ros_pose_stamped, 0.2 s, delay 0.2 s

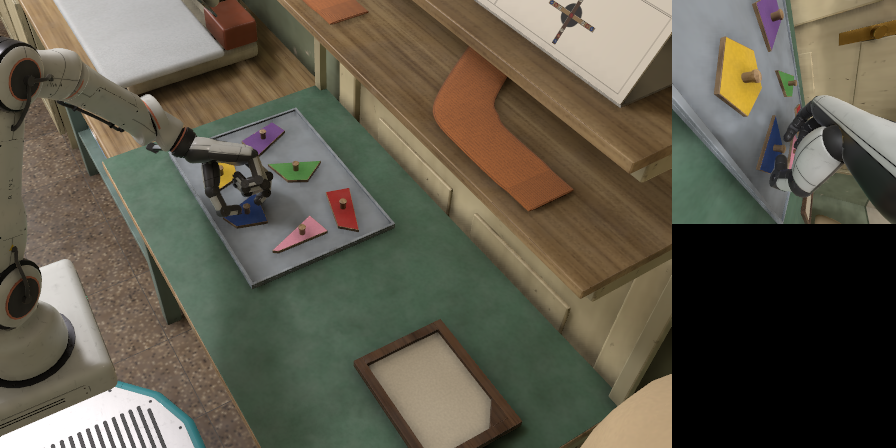R 561 136 829, 7 -66 -75, 100 10 0, 16, tips 24 40 155, 24 92 157, 9 62 105, -14 57 94, -30 56 85. Camera 197 -930 1980, 32 60 -73, 88 -47 0
pose: {position: {x: 0.5614, y: 0.1360, z: 0.8293}, orientation: {x: 0.628, y: 0.693, z: -0.237, w: 0.264}}
gripper: {position: 0.0155}
thumb: {thumb_x: 0.0242, thumb_y: 0.0402, thumb_z: 0.1547}
index: {index_x: 0.0243, index_y: 0.0923, index_z: 0.1565}
middle: {middle_x: 0.0088, middle_y: 0.0617, middle_z: 0.1050}
ring: {ring_x: -0.0140, ring_y: 0.0572, ring_z: 0.0939}
little: {little_x: -0.0299, little_y: 0.0555, little_z: 0.0847}

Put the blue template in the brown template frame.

pose: {position: {x: 0.5618, y: 0.1365, z: 0.8204}, orientation: {x: 0.629, y: 0.694, z: -0.233, w: 0.262}}
gripper: {position: 0.0148}
thumb: {thumb_x: 0.0240, thumb_y: 0.0413, thumb_z: 0.1546}
index: {index_x: 0.0243, index_y: 0.0906, index_z: 0.1565}
middle: {middle_x: 0.0088, middle_y: 0.0619, middle_z: 0.1054}
ring: {ring_x: -0.0141, ring_y: 0.0572, ring_z: 0.0940}
little: {little_x: -0.0295, little_y: 0.0556, little_z: 0.0848}
